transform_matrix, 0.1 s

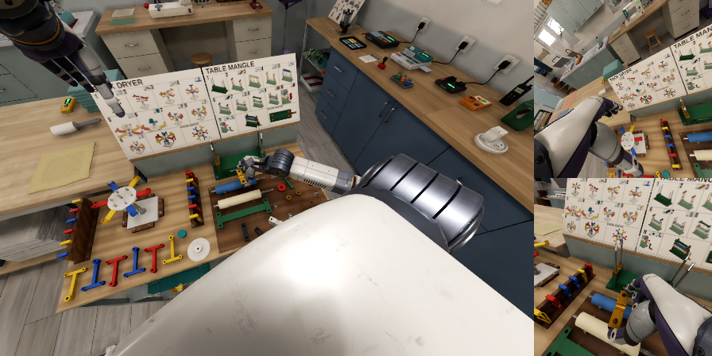R 477 -214 173, 14 51 -85, 96 -28 0, 47, tips 15 7 124, 15 93 126, 6 45 63, -10 42 56, -22 42 51. L 564 -6 568, 0 0 -100, -100 0 0, 96, tips 15 12 123, 21 -106 124, 4 -106 125, -13 -107 122, -28 -104 102. Base. Head -39 57. Camera 105 -44 782, 42 -34 -84, -63 -78 0
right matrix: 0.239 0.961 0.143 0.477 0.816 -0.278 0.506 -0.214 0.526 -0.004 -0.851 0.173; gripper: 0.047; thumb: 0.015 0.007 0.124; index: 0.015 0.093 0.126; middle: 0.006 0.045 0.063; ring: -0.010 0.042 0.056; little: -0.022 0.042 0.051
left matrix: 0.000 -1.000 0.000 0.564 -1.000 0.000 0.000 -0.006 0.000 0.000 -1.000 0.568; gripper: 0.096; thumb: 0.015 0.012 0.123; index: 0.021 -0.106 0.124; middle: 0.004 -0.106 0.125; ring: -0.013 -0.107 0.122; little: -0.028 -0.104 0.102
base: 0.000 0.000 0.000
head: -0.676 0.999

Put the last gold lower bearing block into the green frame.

right matrix: 0.252 0.956 0.153 0.504 0.812 -0.295 0.504 -0.256 0.526 -0.003 -0.850 0.197; gripper: 0.032; thumb: 0.016 0.023 0.124; index: 0.016 0.079 0.127; middle: 0.006 0.044 0.063; little: -0.021 0.042 0.051
left matrix: 0.000 -1.000 0.000 0.563 -1.000 0.000 0.000 -0.005 0.000 0.000 -1.000 0.568
head: -0.678 0.998
